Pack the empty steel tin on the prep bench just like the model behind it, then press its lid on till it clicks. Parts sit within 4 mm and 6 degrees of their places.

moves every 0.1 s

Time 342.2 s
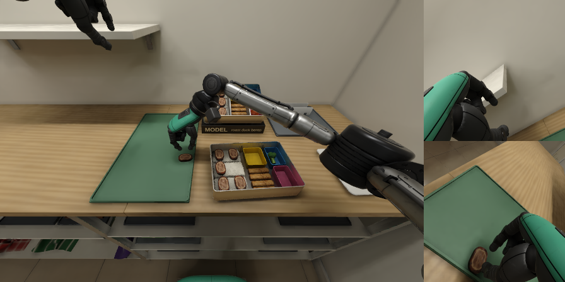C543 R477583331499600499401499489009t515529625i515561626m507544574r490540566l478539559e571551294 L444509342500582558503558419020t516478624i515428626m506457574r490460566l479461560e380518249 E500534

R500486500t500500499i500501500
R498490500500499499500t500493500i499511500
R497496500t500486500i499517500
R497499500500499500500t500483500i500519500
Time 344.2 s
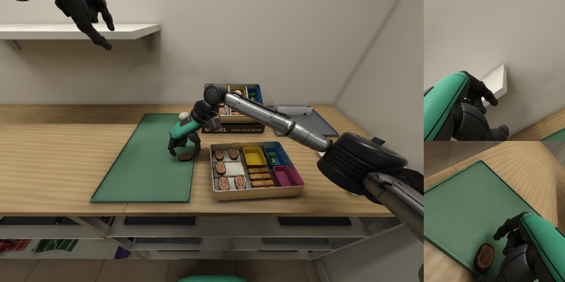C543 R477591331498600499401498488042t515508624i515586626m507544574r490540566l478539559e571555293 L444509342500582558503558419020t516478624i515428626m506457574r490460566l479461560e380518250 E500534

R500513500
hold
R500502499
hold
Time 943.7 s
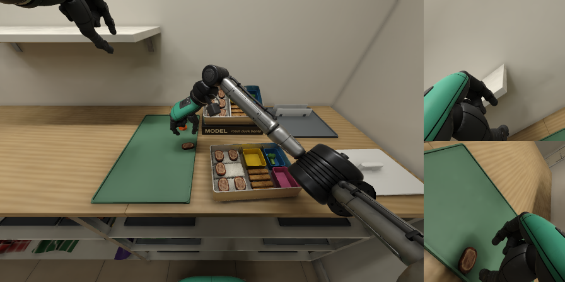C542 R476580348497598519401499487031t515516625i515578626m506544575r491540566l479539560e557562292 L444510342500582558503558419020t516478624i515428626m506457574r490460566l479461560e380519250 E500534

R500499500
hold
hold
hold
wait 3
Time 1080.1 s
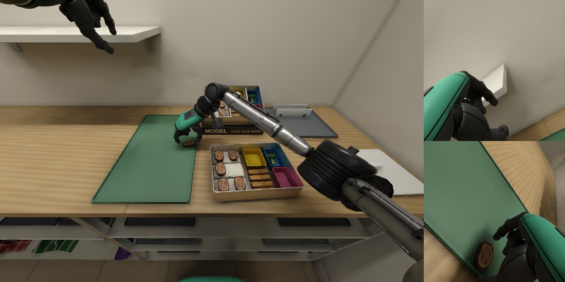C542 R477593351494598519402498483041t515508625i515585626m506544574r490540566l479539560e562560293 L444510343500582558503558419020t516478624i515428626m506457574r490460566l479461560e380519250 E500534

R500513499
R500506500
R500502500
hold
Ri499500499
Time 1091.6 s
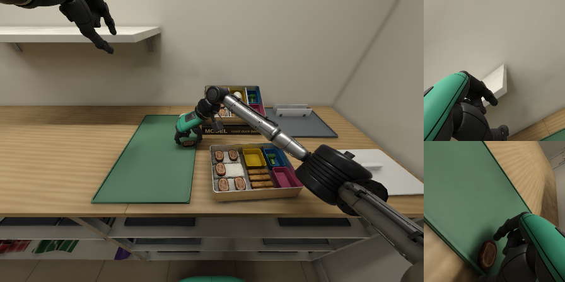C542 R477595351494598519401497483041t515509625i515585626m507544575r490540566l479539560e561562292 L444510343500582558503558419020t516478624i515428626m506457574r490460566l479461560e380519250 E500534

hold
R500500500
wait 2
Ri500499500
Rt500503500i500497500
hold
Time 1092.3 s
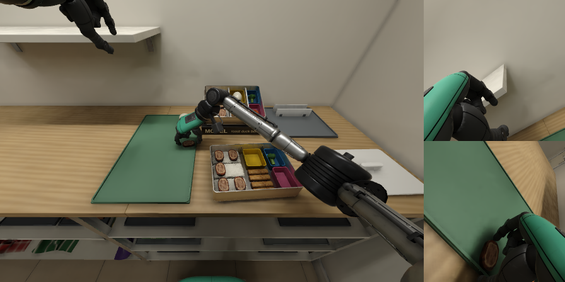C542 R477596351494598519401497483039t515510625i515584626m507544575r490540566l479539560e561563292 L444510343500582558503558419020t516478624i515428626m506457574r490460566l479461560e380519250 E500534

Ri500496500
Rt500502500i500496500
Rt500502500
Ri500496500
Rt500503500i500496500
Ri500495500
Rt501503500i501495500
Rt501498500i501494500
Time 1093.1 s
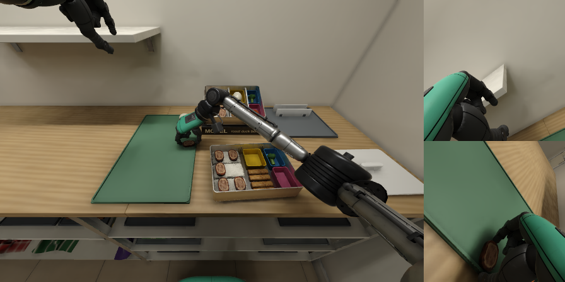C542 R477596351494598519401497483033t515513625i514579626m507544575r490540566l479539560e561563292 L444510343500582558503558419020t516478624i515428626m506457574r490460566l479461560e380519250 E500534

Rt501500499i501498499
Rt500502499i501498499m500500498r500500499l500500499
hold
Ri500497500m500500497r500500498l500501498
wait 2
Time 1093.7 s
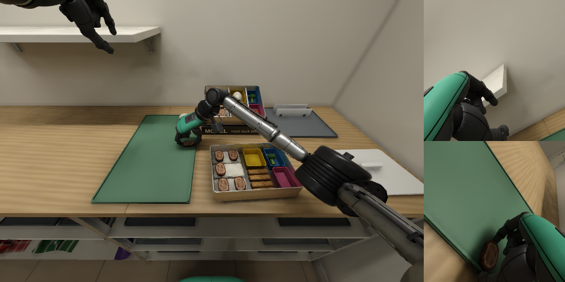C542 R477596351494598519401497483033t515514624i515579625m507544572r490540564l479540558e561563292 L444510343500582558503558419020t516478624i515428626m506457574r490460566l479461560e380519250 E500534

R500494500
R500487500
R500478500500500499500
R500473500t500502500i500498500
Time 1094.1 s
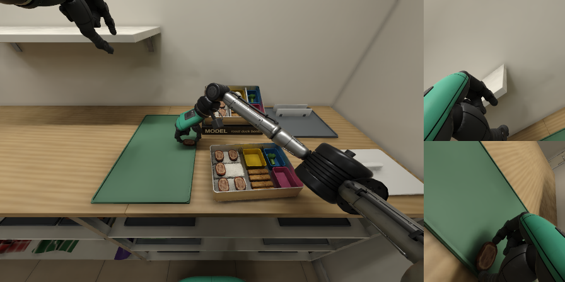C542 R477591351495598519401498483030t515515624i515576625m507544571r491540564l479540558e561561292 L444510343500582558503558419020t516478624i515428626m506457574r490460566l479461560e380519250 E500534

R500475499500500499500i500498500
R500487499t500500501i500500501m500500503r500500502l500499502
Rt500504500i500496500
Rt500505500i500495500
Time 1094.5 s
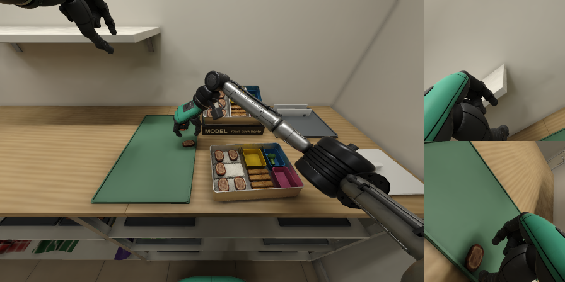C542 R477585351496598519401499483028t515516625i515575626m507544574r491540565l479539559e560558293 L444510343500582558503558419020t516478624i515428626m506457574r490460566l479461560e380519250 E500534

Ri500494500
Rt500504500i500495500
Rt500504500i500495500
Ri500494500
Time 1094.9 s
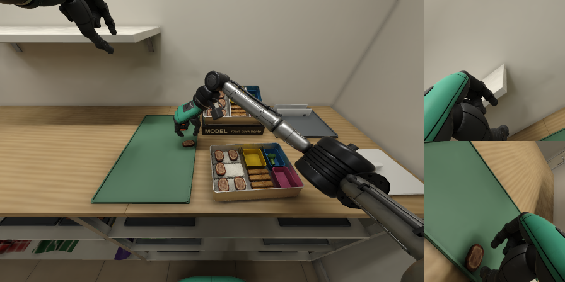C542 R477585351495598519401499483019t515522624i515568626m507544574r491540566l478539559e560558293 L444510343500582558503558419020t516478624i515428626m506457574r490460566l479461560e380519250 E500534

R500498500t500504500i500494500
R500495500t499504500i500494500
R500491500t500504500i501494500
R500488499t500504500i501494500
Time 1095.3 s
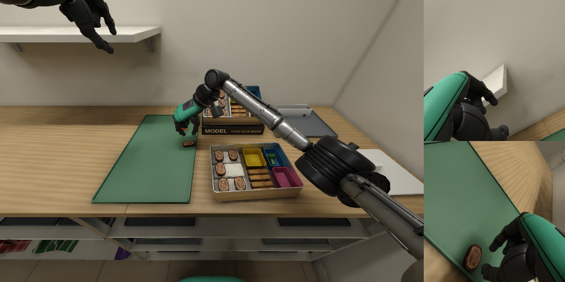C542 R477583351495598519401499483011t515527624i515561626m507544574r491540566l478539559e560557294 L444510343500582558503558419020t516478624i515428626m506457574r490460566l479461560e380519250 E500534

R500487499t500499500i500507500
R498492500t500493500i499514500
R497497502t500487500i499520500
R497500501t500483500i499519500
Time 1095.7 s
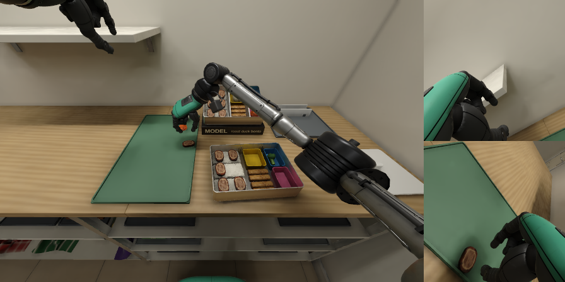C542 R476580352496598519401499483021t515522624i515572626m507544574r491540566l478539559e559555294 L444510343500582558503558419020t516478624i515428626m506457574r490460566l479461560e380519250 E500534

Rt500487500i500513499
Rt500492500
hold
Ri500501500
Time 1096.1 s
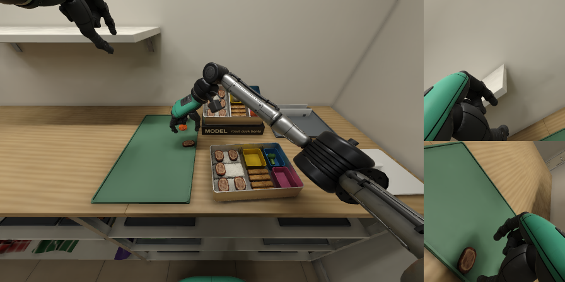C542 R476580352495598519401499483041t515508624i515585625m507544574r491540566l478539559e559555294 L444510343500582558503558419020t516478624i515428626m506457574r490460566l479461560e380519250 E500534

hold
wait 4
R503506500500499500500
R504513500500499501500
R504519500500499501500
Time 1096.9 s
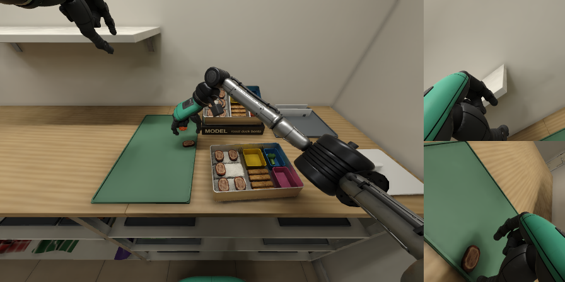C542 R477584352494598519402498482041t515508624i515585625m507544574r491540566l478539559e560557294 L444510343500582558503558419020t516478624i515428626m506457574r490460566l479461560e380519250 E500534

R502522500
R501525500
R500524500
R500519499
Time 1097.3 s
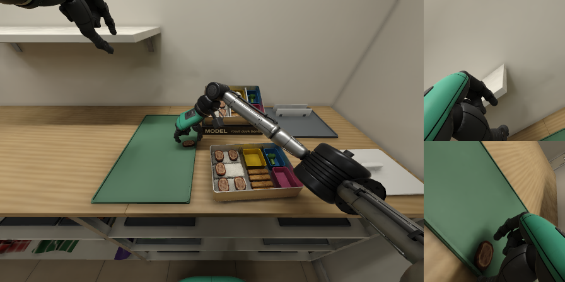C542 R477593352494598519402498482041t515508624i515585625m507544574r491540566l478539559e560561292 L444510343500582558503558419020t516478624i515428626m506457574r490460566l479461560e380519250 E500534

R500513499
R500507500
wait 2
R500500500
Rt500502500i500496500
Rt500505500i500494500
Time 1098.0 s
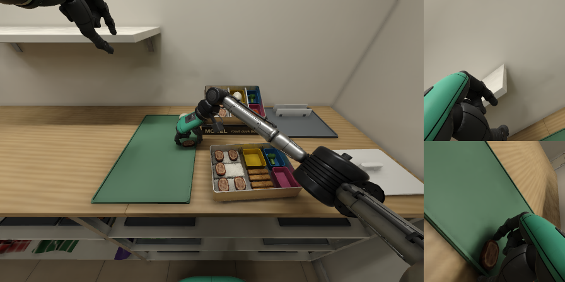C542 R477596352494598519402498482041t515509624i515585625m507544574r491540566l478539559e560563291 L444510343500582558503558419020t516478624i515428626m506457574r490460566l479461560e380519250 E500534

hold
Rt500504500i500494500
Rt500503500i500495500
Rt500503500i500495500
Rt500503500i500495500
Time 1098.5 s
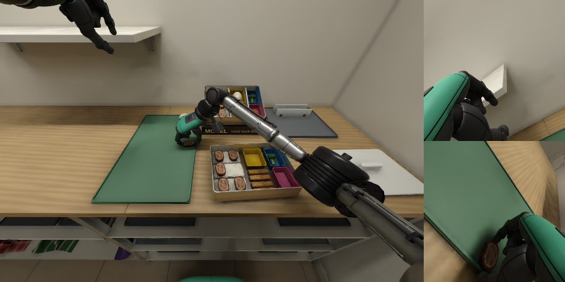C542 R477596352494598519402498482033t515514625i515579625m507544573r491540565l478539559e560563291 L444510343500582558503558419020t516478624i515428626m506457574r490460566l479461560e380519250 E500534

Rt500501500i500498500
Ri501498500m500500499r500500499l500500499
Rm500500498
Rt500502500i501497500r500500498l501501498
Rm500500498
hold
R500499500
R500494500
R500487500
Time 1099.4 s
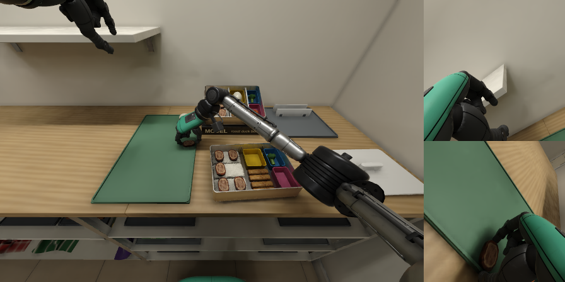C542 R477595352494598519402498482031t515515625i515579625m507544572r491540564l479540557e560563292 L444510343500582558503558419020t516478624i515428626m506457574r490460566l479461560e380519250 E500534

R500478500500500499500
R500473500t500502500i500497500
R500476499
R500487499i500498500
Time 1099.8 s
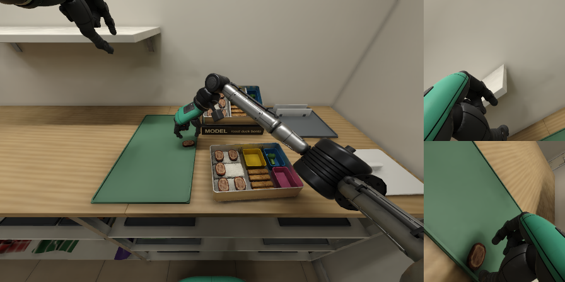C542 R477586352495598519402499482028t515517625i515576625m507544572r491540564l479540557e560559293 L444510343500582558503558419020t516478624i515428626m506457574r490460566l479461560e380519250 E500534

Rt500503500i500497500m500500503r499500502l500499502
Rt500505500i500495500
Rt500505500i500495500
Rt500505500i500495500r500500501
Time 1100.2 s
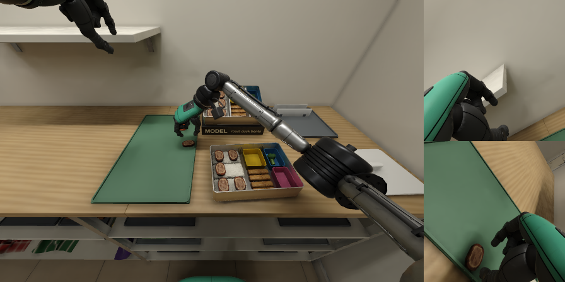C542 R477585351495598519402499482022t515521625i515571625m507544574r490540565l479539559e560558293 L444510343500582558503558419020t516478624i515428626m506457574r490460566l479461560e380519250 E500534

Rt500505500i500495500
Rt500505500i500495500
Rt500505500i500495500
R500496500t500505500i500495500
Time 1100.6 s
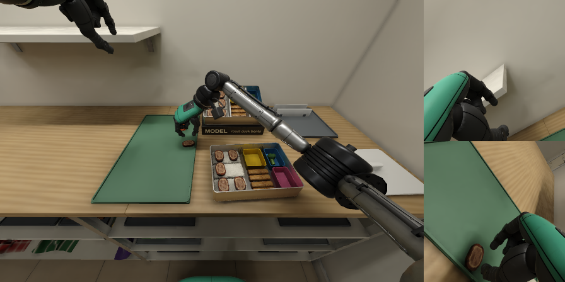C542 R477585351495598519402499482013t515527625i516565626m507544574r490540566l479539559e560558293 L444510343500582558503558419020t516478624i515428626m506457574r490460566l479461560e380519250 E500534

R500492500t500505500i500495500
R500488499t499505500i500495500
R500487499t500498500i500503500
R498491500t500491500i500510500
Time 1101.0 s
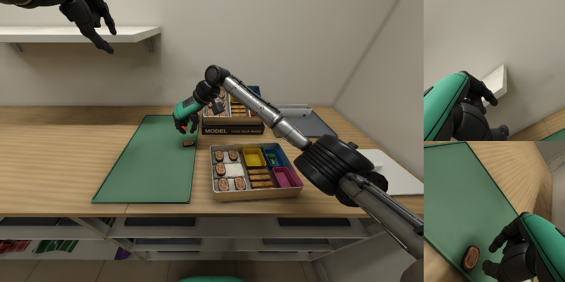C542 R477581351495598519402499482006t515531625i516561626m507544574r490540566l479539559e559557294 L444510343500582558503558419020t516478624i515428626m506457574r490460566l479461560e380519250 E500534

R496496501500501500500t500485500i499516500
R496500501t500483500i500518500
Rt500485500i500516500
hold
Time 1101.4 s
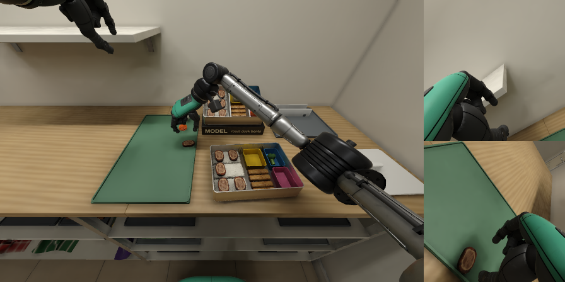C542 R476580352495598519401499483034t515513625i515581626m507544575r490540566l479539559e558556294 L444510343500582558503558419020t516478624i515428626m506457574r490460566l479461560e380519250 E500534

hold
hold
hold
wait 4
R502505499
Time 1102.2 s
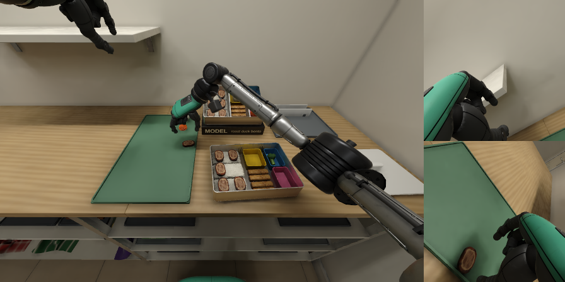C542 R476580352495598519401499483041t515508625i515585626m507544575r490540566l479539559e558556294 L444510343500582558503558419020t516478624i515428626m506457574r490460566l479461560e380519250 E500534

R504512499500499501500
R504519500
R501523500
R500525500
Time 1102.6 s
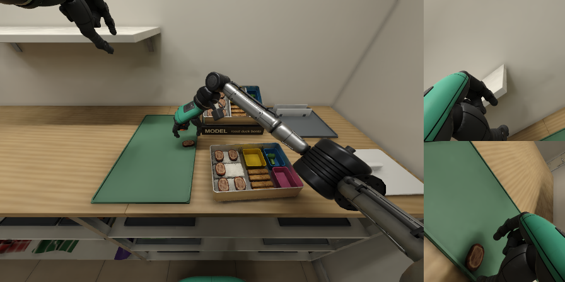C542 R477587352494598519402498482041t515508625i515585626m507544575r490540566l479539559e559560293 L444510343500582558503558419020t516478624i515428626m506457574r490460566l479461560e380519250 E500534

R500524499
R500518500
R501513500
R500506500
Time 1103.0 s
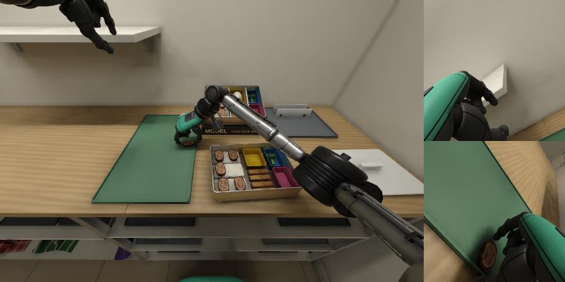C542 R477595352494598519402498482041t515508625i515585626m507544575r490540566l479539559e559563291 L444510343500582558503558419020t516478624i515428626m506457574r490460566l479461560e380519250 E500534

hold
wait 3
R500501500t500502500i500498500
Rt500504500i500496500
hold
